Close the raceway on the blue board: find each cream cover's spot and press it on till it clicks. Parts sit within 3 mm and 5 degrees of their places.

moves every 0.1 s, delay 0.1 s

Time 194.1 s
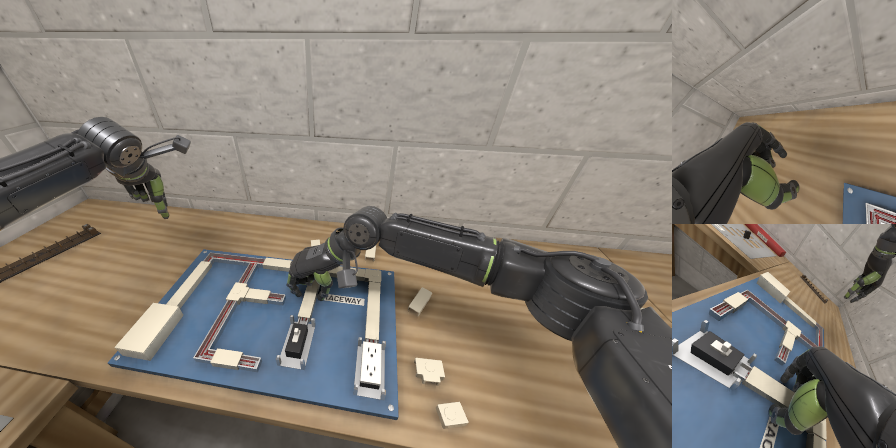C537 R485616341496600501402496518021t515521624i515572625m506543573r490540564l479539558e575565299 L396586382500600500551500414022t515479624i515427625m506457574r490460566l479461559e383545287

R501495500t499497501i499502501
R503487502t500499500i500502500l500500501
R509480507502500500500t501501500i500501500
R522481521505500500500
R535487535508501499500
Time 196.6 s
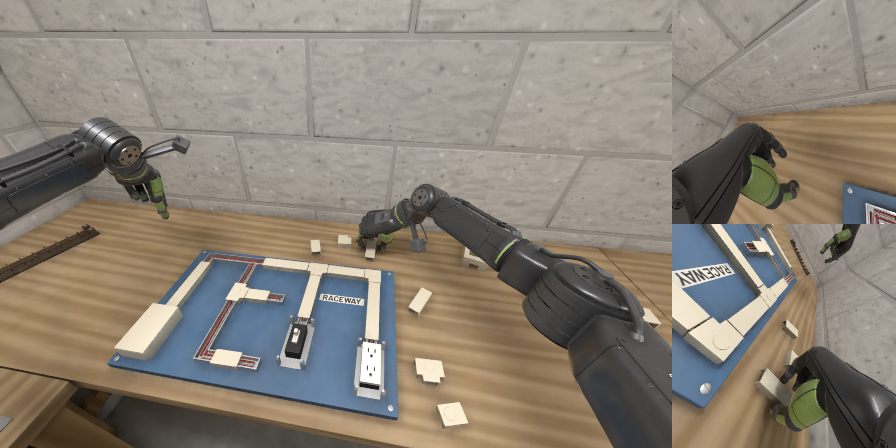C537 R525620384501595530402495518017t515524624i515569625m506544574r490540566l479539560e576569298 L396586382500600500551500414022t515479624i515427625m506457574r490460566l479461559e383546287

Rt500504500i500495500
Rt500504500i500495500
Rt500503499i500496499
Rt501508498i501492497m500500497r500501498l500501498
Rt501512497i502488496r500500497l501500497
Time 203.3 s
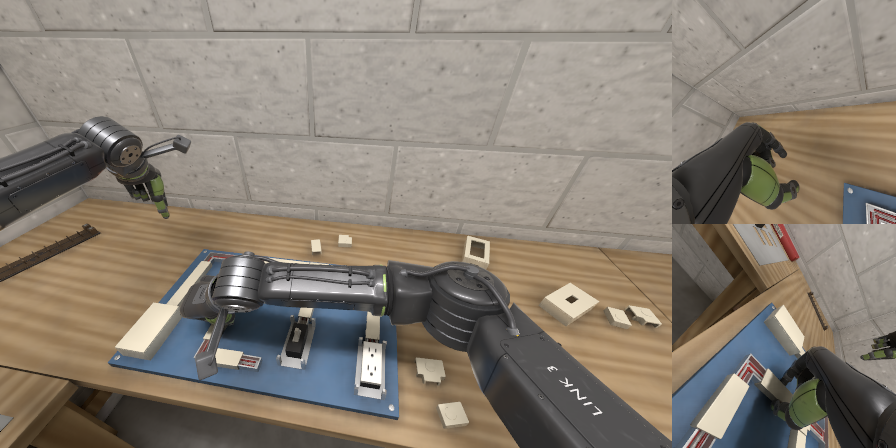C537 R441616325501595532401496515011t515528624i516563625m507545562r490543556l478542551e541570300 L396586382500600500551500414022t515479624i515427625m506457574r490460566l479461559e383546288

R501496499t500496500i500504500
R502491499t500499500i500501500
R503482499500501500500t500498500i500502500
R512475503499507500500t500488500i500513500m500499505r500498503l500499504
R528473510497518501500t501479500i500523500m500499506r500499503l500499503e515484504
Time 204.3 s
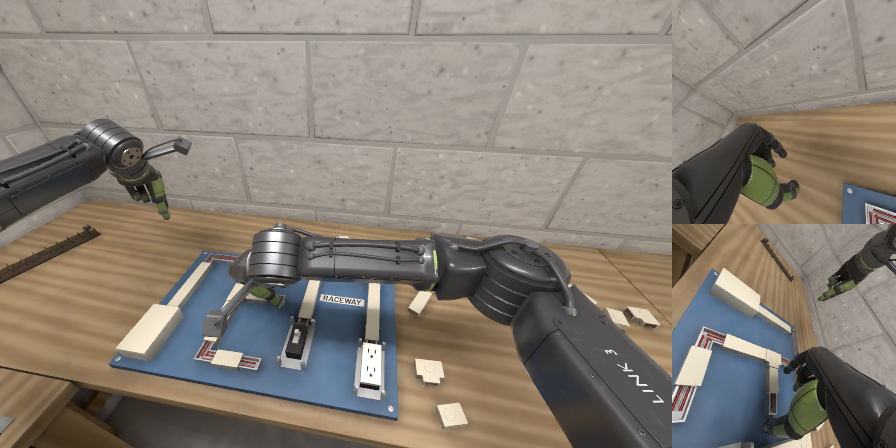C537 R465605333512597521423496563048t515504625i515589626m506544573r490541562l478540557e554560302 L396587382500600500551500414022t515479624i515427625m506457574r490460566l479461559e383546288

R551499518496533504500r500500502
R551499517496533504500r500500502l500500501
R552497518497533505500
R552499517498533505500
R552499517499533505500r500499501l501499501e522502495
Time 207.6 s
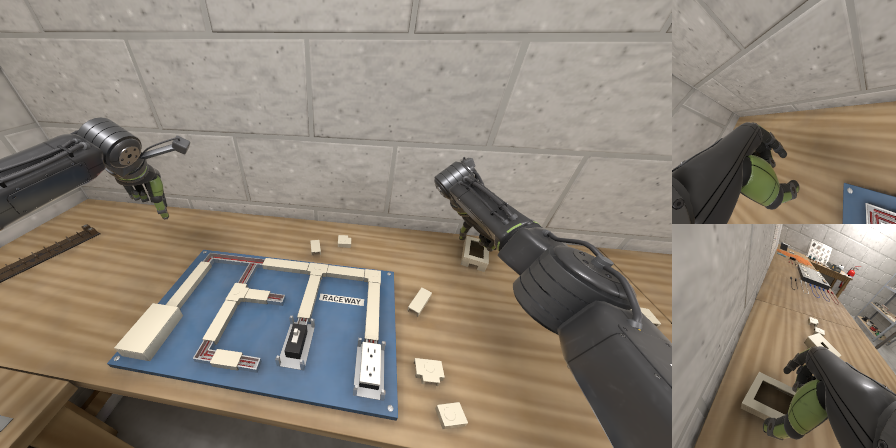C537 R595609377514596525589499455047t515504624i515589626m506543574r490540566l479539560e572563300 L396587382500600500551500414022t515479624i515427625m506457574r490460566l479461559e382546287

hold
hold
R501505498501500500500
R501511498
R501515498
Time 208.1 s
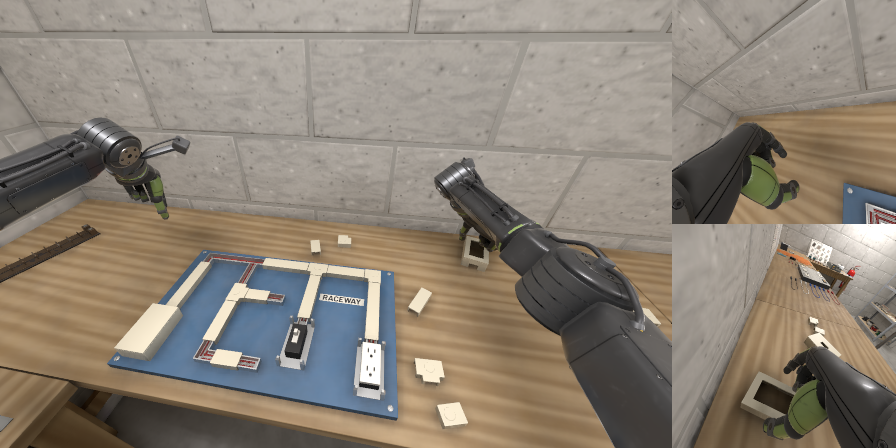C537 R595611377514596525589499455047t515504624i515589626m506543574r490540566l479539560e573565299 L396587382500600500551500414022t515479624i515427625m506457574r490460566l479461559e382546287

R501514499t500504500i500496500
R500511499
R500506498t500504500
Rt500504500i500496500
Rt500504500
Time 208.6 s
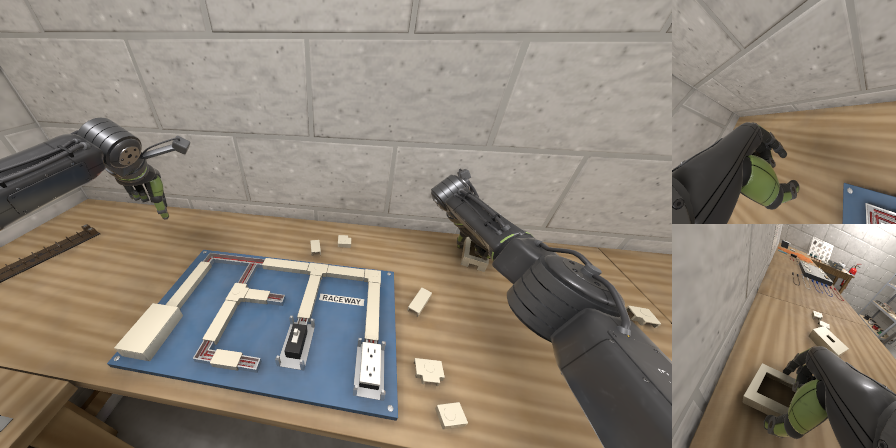C537 R595617377514596525589499455042t515507624i515586626m506543574r490540566l479539560e571567299 L396587382500600500551500414022t515479624i515427625m506457574r490460566l479461559e382546287

Rt500504500i500496500
R501499498t500504500i500496500
Ri500496500
hold
Rt501512499i501488499m500500498r500501498l500501498
Rt501521497i501480497m500500497r500500497l501500497
R501497498t502523496i502478496m500500497r500500497l501500497
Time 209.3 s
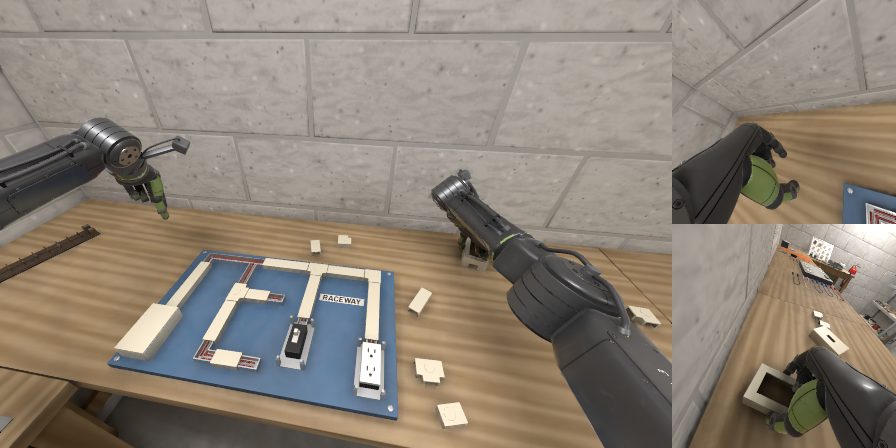C537 R595617377514596525589499455035t515512624i515581626m506544573r490540565l479539559e571567299 L396587382500600500551500414022t515479624i515427625m506457574r490460566l479461559e382546287

R500488497t501524496i502476495m500500497r500500497l501500497
R499476497501498500500t501524496i502475495m500500497r500500497
R494463498501491500500m500500497r500500497l500500498e523484497
R488455497500484500500i503476495m500500497r500500497l500500498e529481493
R480463496500474500500
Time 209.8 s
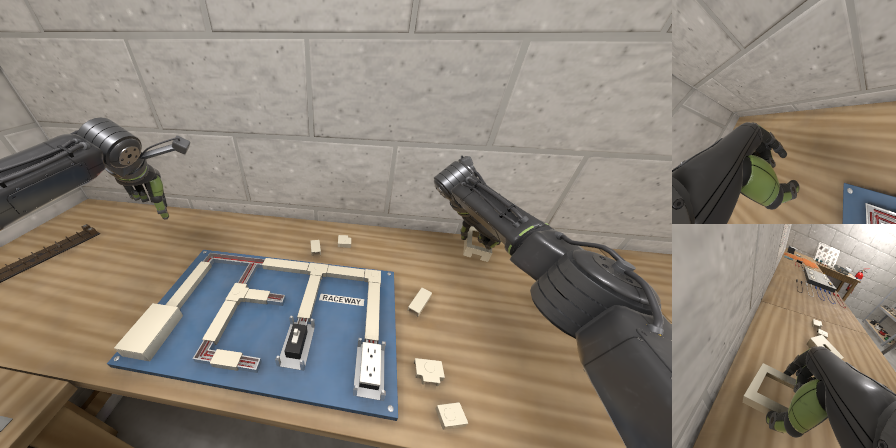C537 R593605377512595527593499463034t515513624i514580625m506544568r490540560l479539555e577564298 L396587382500600500551500414022t515479624i515427625m506457574r490460566l479461559e382546287

R473479496500465501500m500500497r500501497l500501498
R469492495500461500500
R468496494500460500500m500500497l500501498
R468498492500460500500
R468499490500460500500m500501498r499501499l500501499e524503484
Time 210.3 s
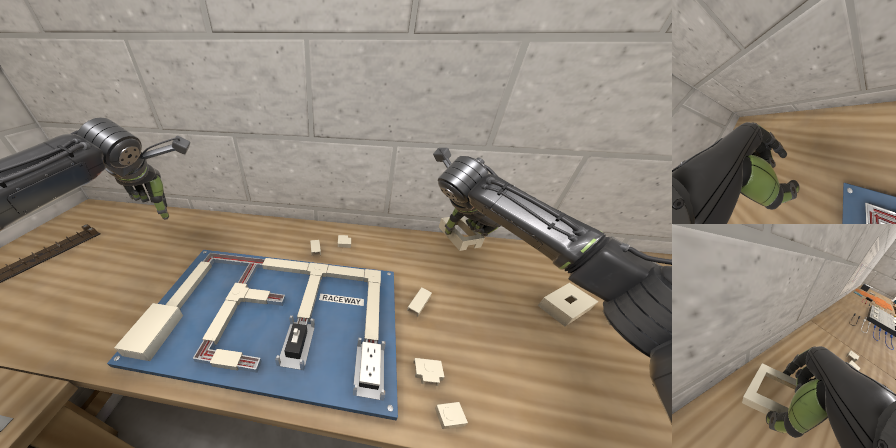C537 R577598375493596528596499527034t515513624i515580625m506544564r490541557l479540552e595563290 L395587382500600500551500414022t515479624i515427625m506457574r490460566l479461559e382546287

R468499487500460500500e523502483
R469498484500460501500e521501484
R469498481500460501500r500502499
R469499478500460501500
R470498474500460500500
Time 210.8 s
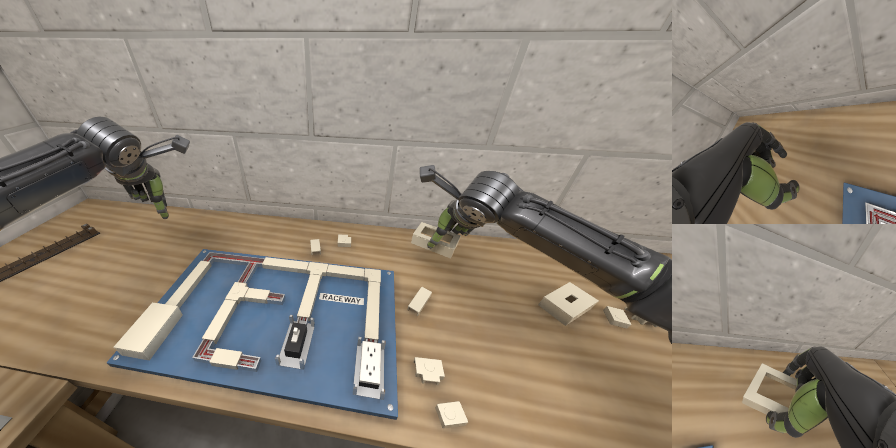C537 R559597367476596516552499585034t515513624i515580625m506545563r490542556l478541551e607564281 L395586382500600500551500414022t515479624i515427625m506457574r490460566l479461559e382546287

R470499470500460500500
R469499467500461501500e511501488
R469500463500460501500
R470499459500460500500
R470499456500460500500
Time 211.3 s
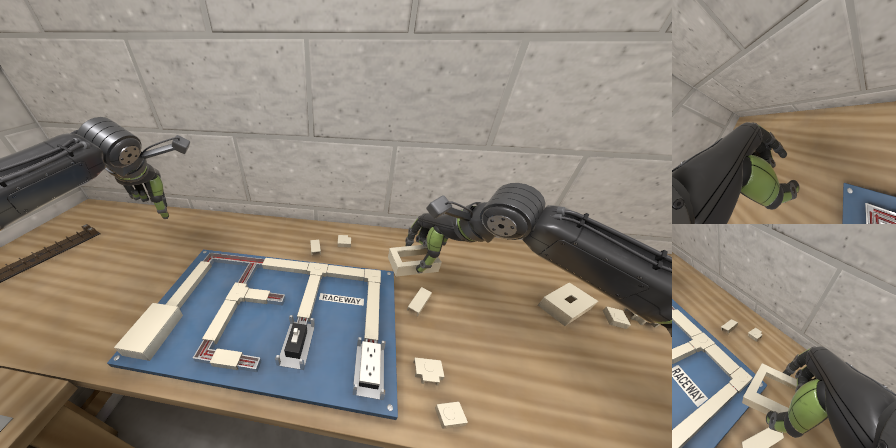C537 R540598347473596494474499596034t515513624i515580625m506545563r490543556l478541551e614566274 L395586382500600500551500414022t515479624i515427625m506457574r490460566l479461559e382546287

R469499453499460501500
R469500449499460501500
R469499447499460500500
R469499445500460500500
R470502445499461500500e485506514
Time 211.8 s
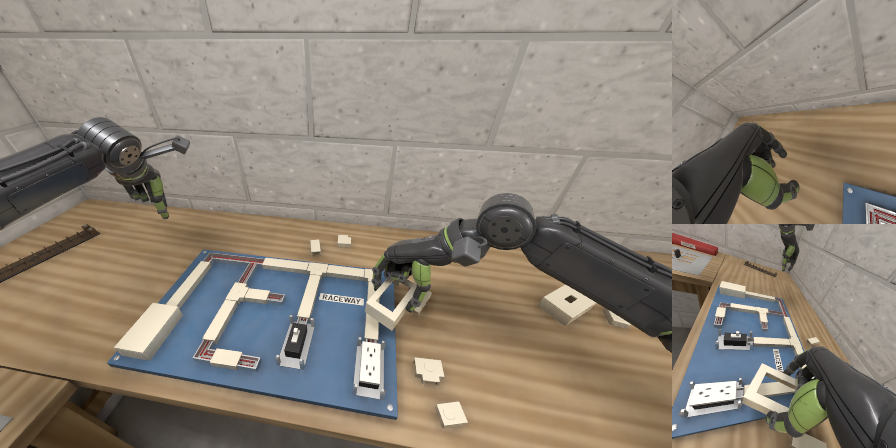C537 R525597323482596478420499560034t515513624i515580625m506545563r490543556l478541551e613569275 L395586382500600500551500414022t515479624i515427625m506457574r490460566l479461559e382546287

R472505448499464500500e483507515
R480510462499474500500e485509512
R490516479499486500500e491511505
R497513491499495500500
hold
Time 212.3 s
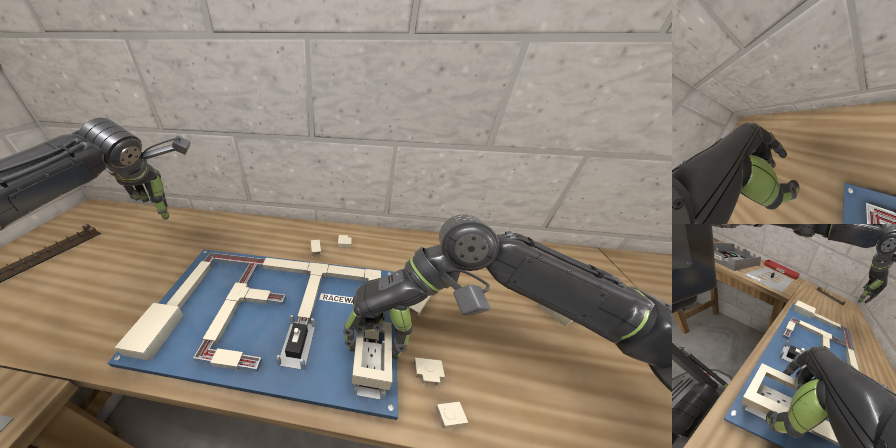C537 R514603303494596472401499516034t515513624i515580625m506545563r490543556l478541551e606574280 L396587382500600500551500414022t515479624i515427625m506457574r490460566l479461559e383546287

hold
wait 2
Rt503525495
R501499500
hold
R501499500
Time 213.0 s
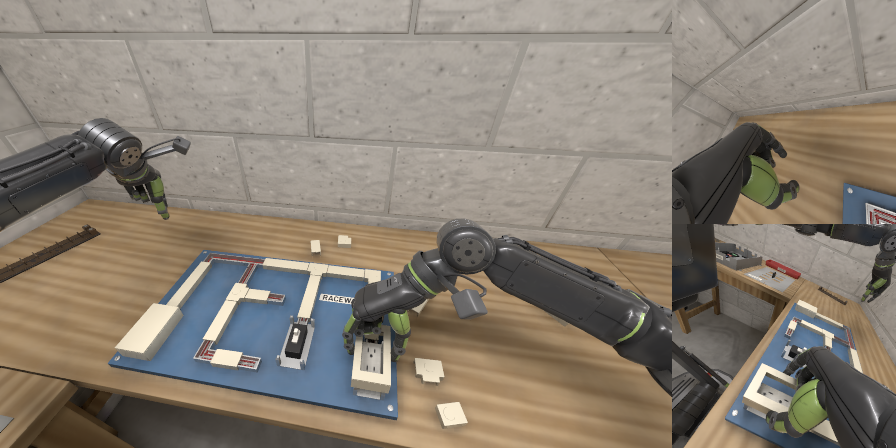C537 R514604303494596471401499517034t516513624i515580625m506545563r490543556l478541551e606575280 L396587382500600500551500414022t515479624i515427625m506457574r490460566l479461559e383546287

hold
hold
R501501498500499500500
R502503497
R502506498500499500500t501524496
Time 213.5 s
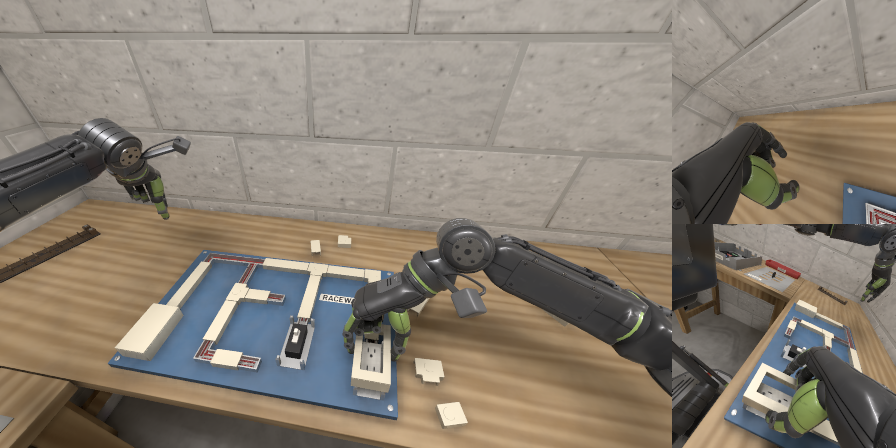C537 R514604303494596471401499516034t516513624i515580625m506545563r490543556l478541551e606575280 L396587382500600500551500414022t515479624i515427625m506457574r490460566l479461559e383546287

R501507499
R500506499
R500504499
R501505499
R501506499
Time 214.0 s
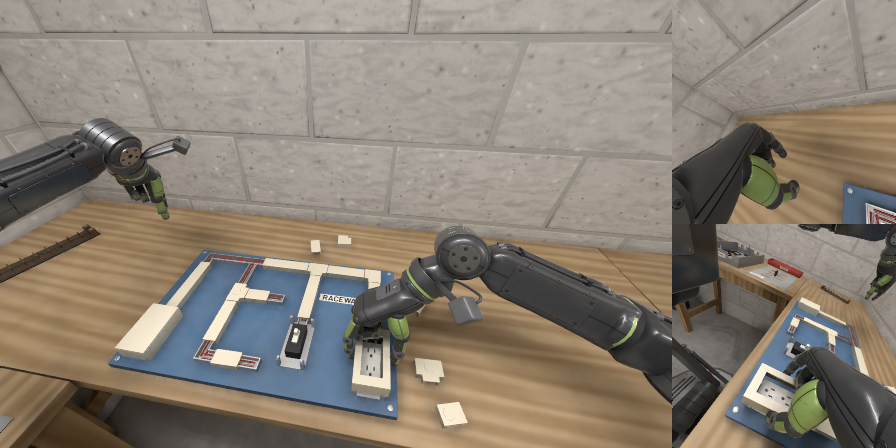C537 R514607303495596471401499515034t516513624i515580625m506545563r490543556l478541551e606577280 L396587382500600500551500414022t515479624i515427625m506457574r490460566l479461559e382546287

R501507499
R501507499
hold
hold
hold
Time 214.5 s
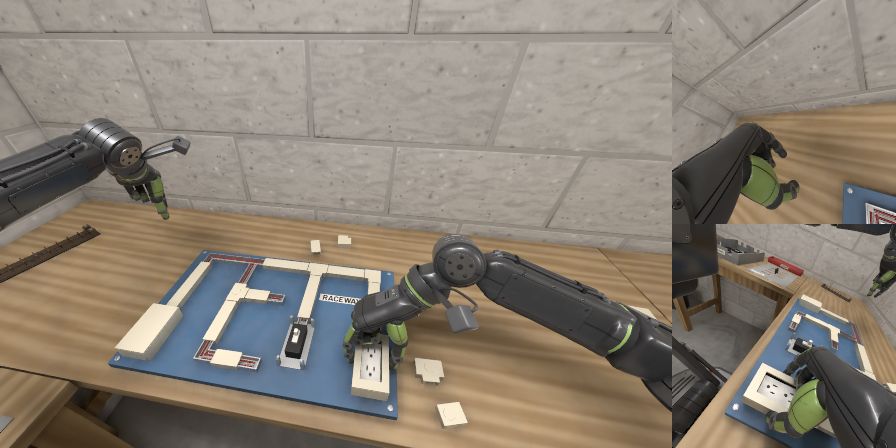C537 R514611303495596471401499515034t516513624i515580625m506545563r490543556l478541551e606579279 L396587382500600500551500414022t515479624i515427625m506457574r490460566l479461559e382546287

R501500498501500500500t502535491i504466491
R500502498502500500500t502539489i504462489
R500504499t502541488i504461487
R501506499
R501510499
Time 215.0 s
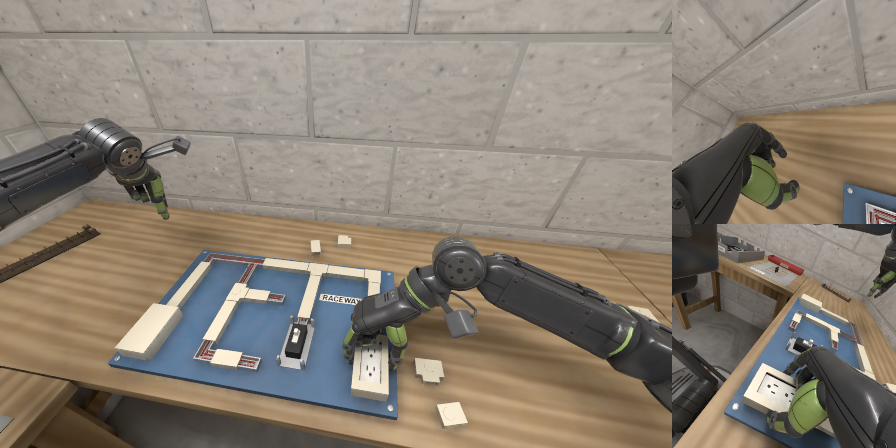C537 R514612303495596473401499515033t515513624i514579625m506545563r490543556l478541551e606579279 L396587382500600500551500414022t515479624i515427625m506457574r490460566l479461559e383546288

R501513499
R501515499
R501517499
R501517499500500499500
hold
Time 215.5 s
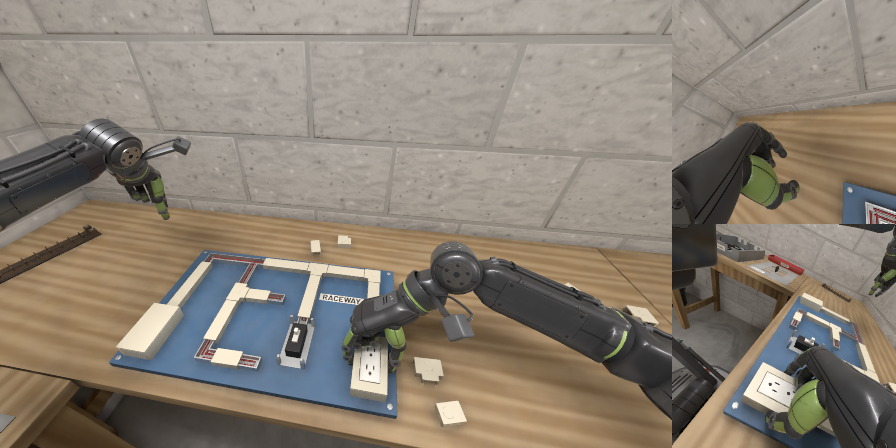C537 R514615304494596473401498515034t517512624i515578624m506545563r490543556l478541551e605581279 L395587383500600500551500414022t515479624i515427625m506457574r490460566l479461559e383546289

hold
hold
R503507498
R503500498t501533493i504472493
R502498499t500511499i501490499
R502498499t501498500i500501500
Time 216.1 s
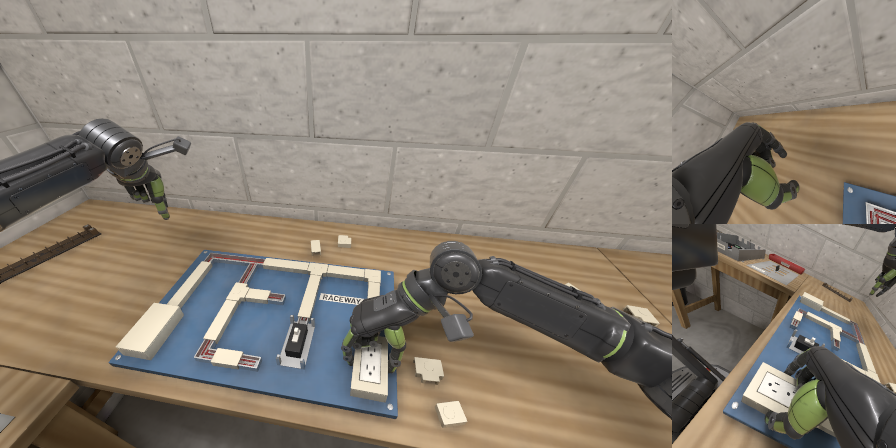C537 R514614303495596473401499515035t517512624i516578625m506545563r490543556l478541551e606580278 L396587382500600500551500414022t515479624i515427625m506457574r490460566l479461559e383546288

R502498498t500496500i499502500
R502495498t500495500i499503500
R503487499t499492500i500509501m500499505r500498504l500500503
R507479501501500500500t498507500i500500501m500499512r500497510l501498509
R525478507503501500500t498513500i500499500l501498508e514485492
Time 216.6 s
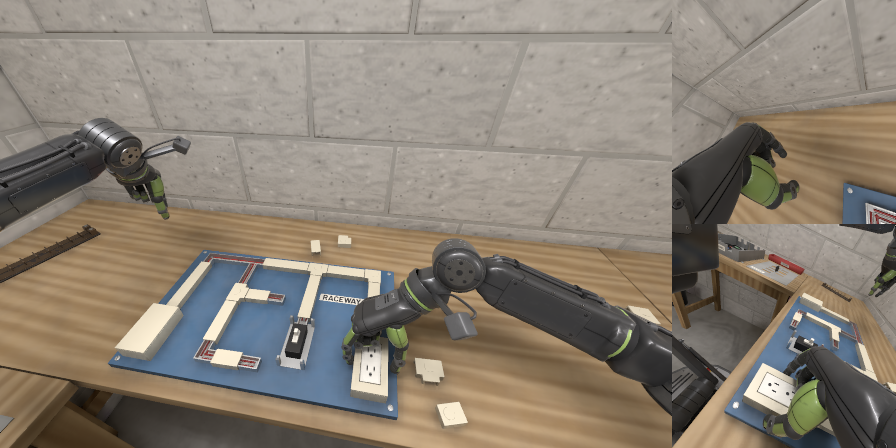C537 R515612303495596473401499515043t517506624i515584625m506544564r490543557l478541552e606579278 L396587382500600500551500414022t515479624i515427625m506457574r490460566l479461559e383546288

R544482513505502500500t499511500i501488500m500500505r500499505l501499504e524484481
R556490517506503500500t499502500i500497500m500500501r500500502l500500501
R561496519506503499500t500502500i500495500
R561499519506502499500i500496500m500500501
R561500518507502499500t500503500i500496500
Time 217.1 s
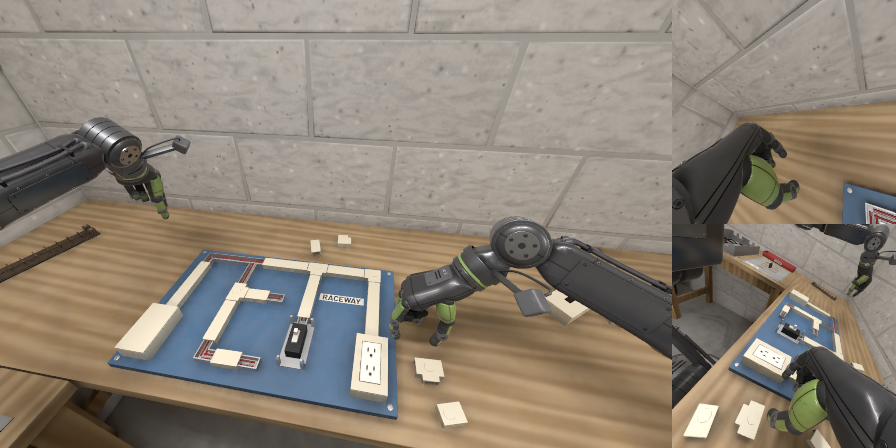C537 R537605311495598482402498519030t515516624i515579626m506543574r490540566l479539559e618573267 L396586382500600500551500414022t515479624i515427625m506457574r490460566l479461559e382546288

R561501517507503499500t501514498i501485498m500500499r500500499l500500499
R562500516507503499500t500501500i500498500m500501500r500501500l500499500e514492476
R562500515507502498500i500502500r500501500e511492480
R562500514507503498500m500500501r500500501l500500501e509494481
R562500513507503499500e507495484
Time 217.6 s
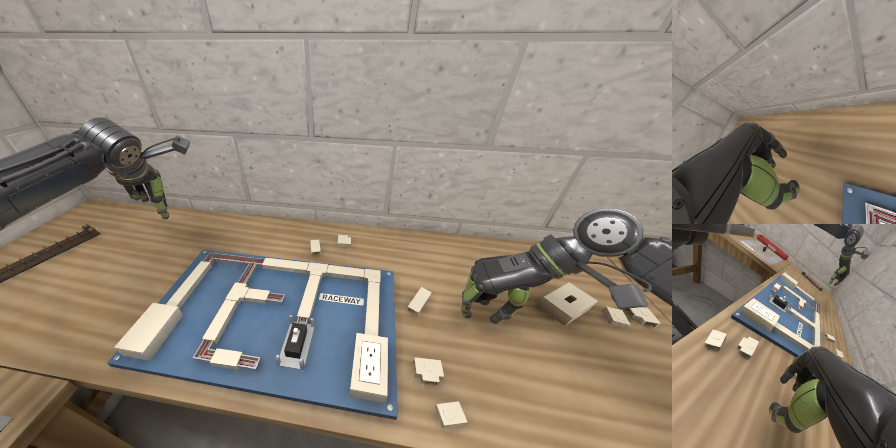C537 R571605321496600495403497523021t515522624i515572625m506544574r490541566l478539559e626570253 L395586382500600500551500414022t515479624i515427625m506457574r490460566l479461559e382546288

R563500511508503498500
R564500509509503498500
R564500507508503498500
R564500505508503498500
R564500504509504497500
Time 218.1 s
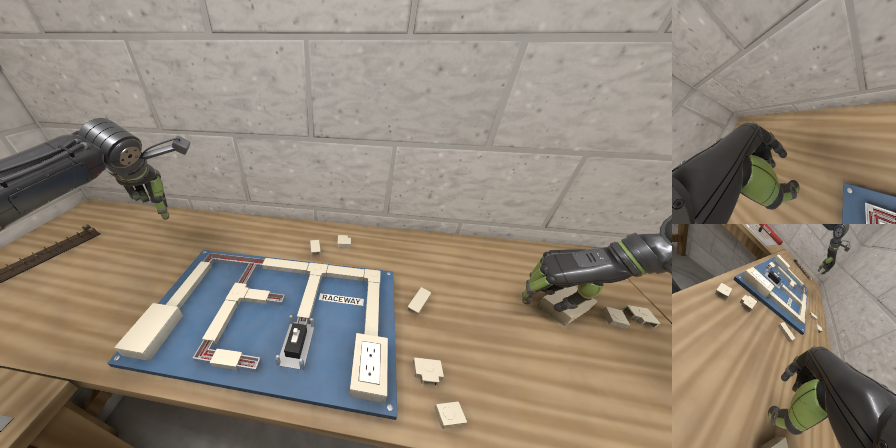C537 R605606327498600509404496529025t515519624i515574625m506543574r490540566l478539560e629568245 L395586382500600500551500414022t515479624i515427625m506457574r490460566l479461559e382546288

R564500502509504497500
R562501500509503497500e500496503
R560505499509503497500e499496508
R553509499508503497500
R536515499505502498500
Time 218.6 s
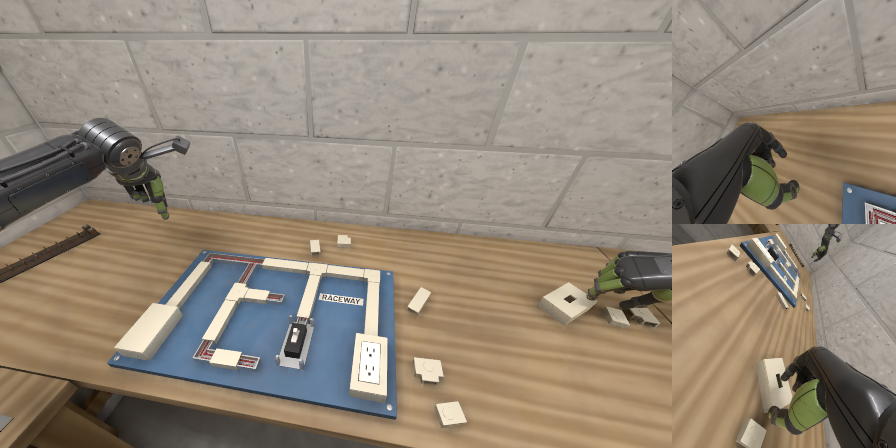C537 R639607328503597525406495534025t515519624i515574625m506543574r490540566l478539560e629567245 L395586382500600500551500414022t515479624i515427625m506457574r490460566l479461559e382546288

R518518499502501499500
R506512500
hold
hold
hold
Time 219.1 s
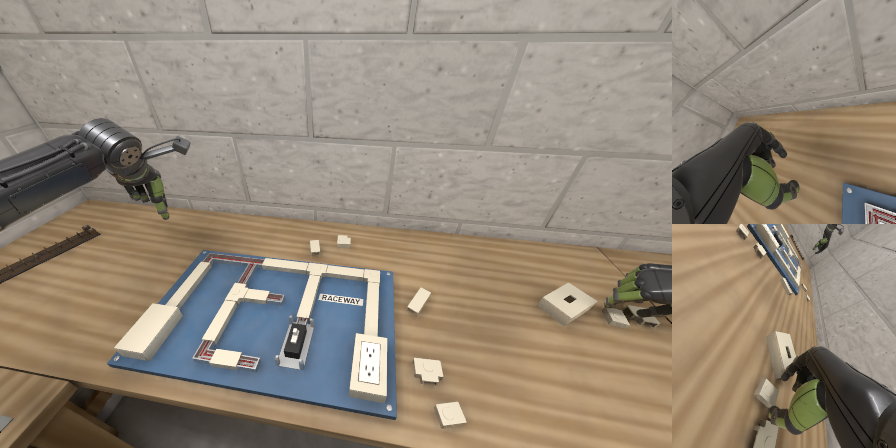C537 R650614328505595529407494535025t515519624i515574625m506543574r490540566l478539560e627568250 L395587382500600500551500414022t515479624i515427625m506457574r490460566l479461559e382546288

hold
hold
R499499499
R498498499
hold
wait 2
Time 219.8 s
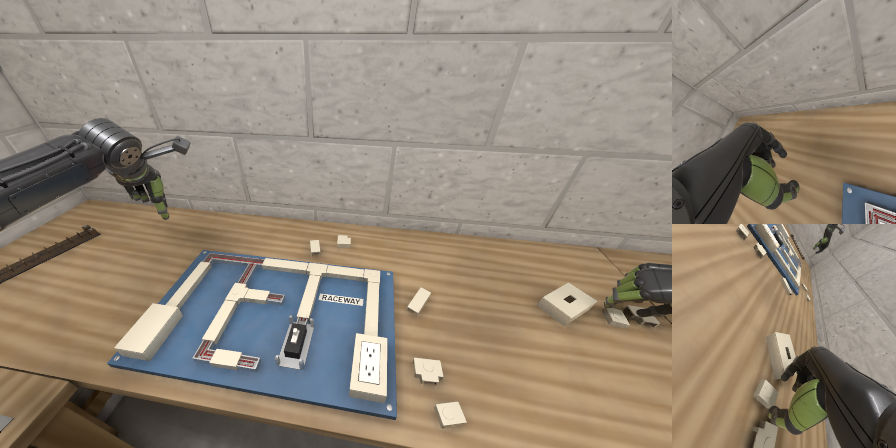C537 R649613328506595529407495536025t515519624i515574625m506543574r490540566l478539560e627568249 L395587382500600500551500414022t515479624i515427625m506457574r490460566l479461559e382546288

R499505499501501500500
R499510499501502499500
R500512499
R500511499t500506500i499495500
R499509499
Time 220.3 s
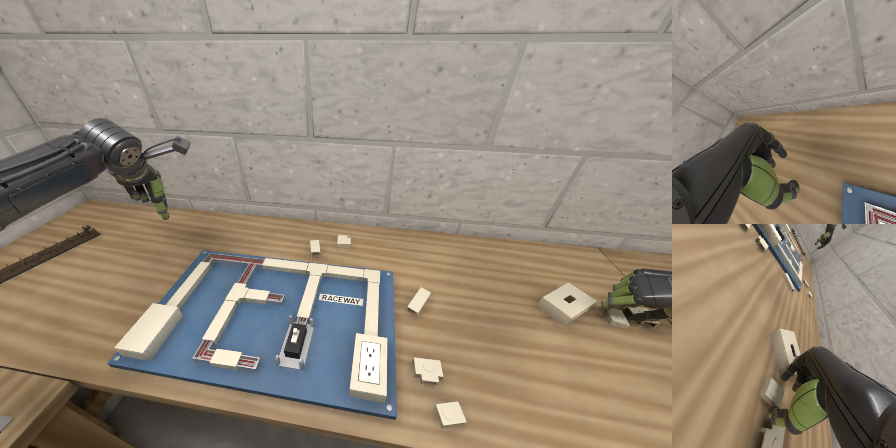C537 R649618328507595530407495537025t515519624i515574625m506543574r490540566l478539560e628570248 L395586382500600500551500414022t515479624i515427625m506457574r490460566l479461559e382546288

R499505500i500495500
Rt500505500i500494500
Rt500504500
Rt500504500i500494500
Rt501502499i501496499r500500499
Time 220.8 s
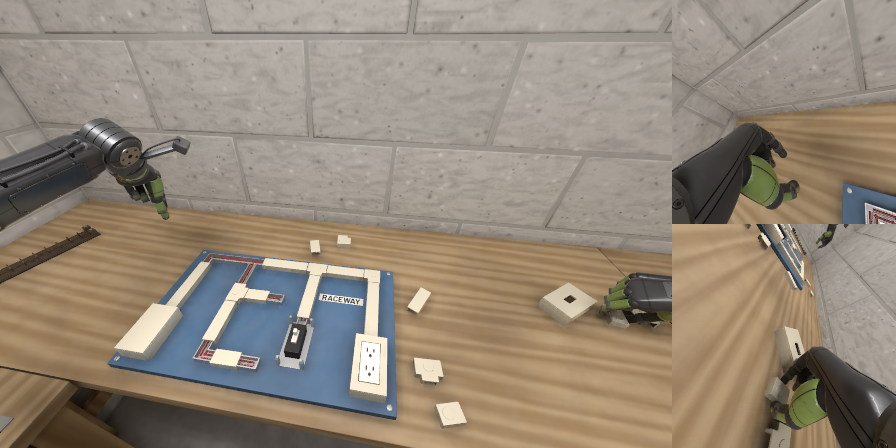C537 R649620328507595530407495537014t515526625i515568626m506543574r490540566l478539560e627571248 L395587382500600500551500414022t515479624i515427625m506457574r490460566l479461559e382546288

Rt501507498i502492498m500500498r500500498l501500498
Rt501512497i502488497m500500497r500500497
Ri501489497m500500497r500500497l501500497
Rt501513497i501488497m500500497r500500497
R499497499m500500497r500500497l501500497
R499488499m500500497r500500497
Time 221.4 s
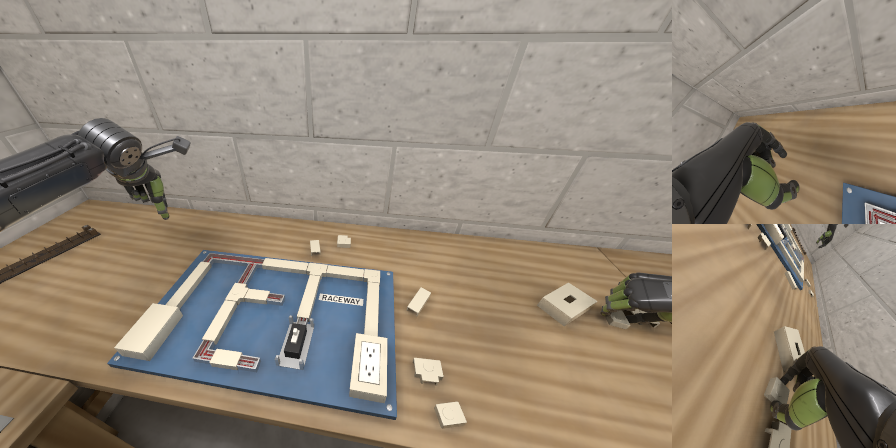C537 R649620328507595530407495537013t515527624i515566625m506543571r490540563l479539557e627571248 L395587382500600500551500414022t515479624i515427625m506457574r490460566l479461559e382546288

R497477498500499500500m500500497r500500497l500500498
R483467496500495500500m500500497r500500497l500500498
R467463494500491500500
R451473492500487500500m500500497r500501498l500501498
R441486491500484500500e505495485
